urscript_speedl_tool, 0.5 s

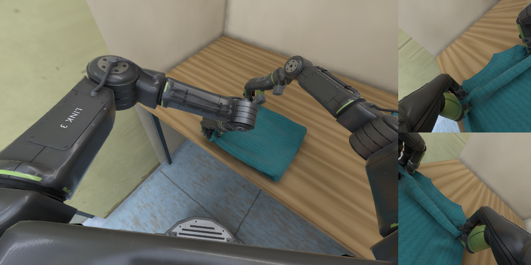R 216 500 512, 0 100 1, -83 -1 56, 0, tips 16 36 123, 22 50 125, 5 48 126, -13 48 122, -28 50 109. L 65 501 361, 8 100 3, 64 -3 -76, 2, tips 16 -32 124, 22 -50 125, 5 -48 126, -13 -48 122, -28 -49 109. Base. Head 6 54. Camera 536, 0 82 58, 100 0 0

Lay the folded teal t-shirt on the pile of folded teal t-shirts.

speedl(in_tool([0.000, 0.000, 0.000, 0.00, 0.00, 0.00]), a=5) # right
rq_move(105) # right
set_thumb([-0.008, -0.105, 0.029]) # right
set_index([0.005, 0.096, 0.015]) # right
set_middle([-0.001, 0.076, 0.007]) # right
set_ring([0.001, 0.055, -0.002]) # right
set_little([0.004, 0.055, -0.002]) # right
speedl(in_tool([0.000, 0.000, 0.000, 0.00, 0.00, 0.00]), a=5) # left
rq_move(255) # left
set_thumb([0.000, 0.000, 0.000]) # left
set_index([0.000, 0.000, 0.000]) # left
set_middle([0.000, 0.000, 0.000]) # left
set_ring([0.000, 0.000, 0.000]) # left
set_little([0.000, 0.000, 0.000]) # left
set_base([0.000, 0.000, 0.000])
set_head([0.00, 0.00])
